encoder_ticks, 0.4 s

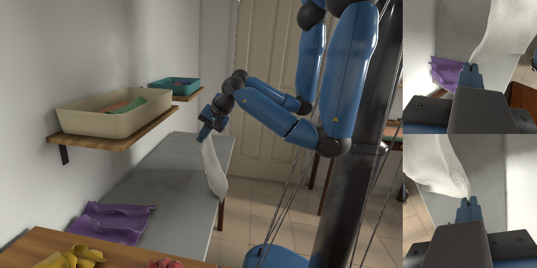R joints -15 -10 128 0 -87 -76, 451 -113 265, 49 14 -86, 87 0 49, 4. L joints -16 -10 128 0 -88 -75, 451 110 265, 48 -14 -86, -87 -1 -49, 2. Torso joints 842. Base. Camera 280 887 577, 20 -92 -35, -97 -22 2
1872,1933,3503,2050,1055,1178,4,1865,1937,3500,2045,1051,1189,2,842,0,0,2048

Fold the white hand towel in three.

1889,1961,3405,2057,1145,1160,0,1883,1961,3404,2051,1145,1169,0,842,0,0,2048
